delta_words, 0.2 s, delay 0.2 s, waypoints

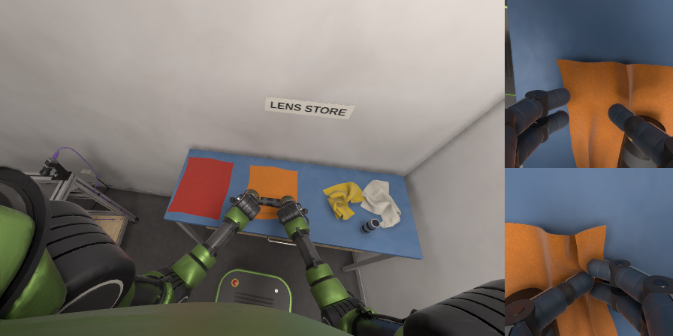R 145 962 319, 0 100 0, -16 0 -99, 0, tips 0 -5 143, 12 7 145, -12 7 145. L -8 935 334, 0 100 0, 16 0 99, 34, tips 0 26 146, 12 -25 147, -12 -25 147. Base. Camera 1818, 0 86 51, 100 0 0

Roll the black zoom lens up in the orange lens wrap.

R left 1 away 1 tipright 1t500512494i500491496m500490496 L left 2 down 16 near 10 tipaway 0 open 6t500503500i500497500m500497500 B501501500
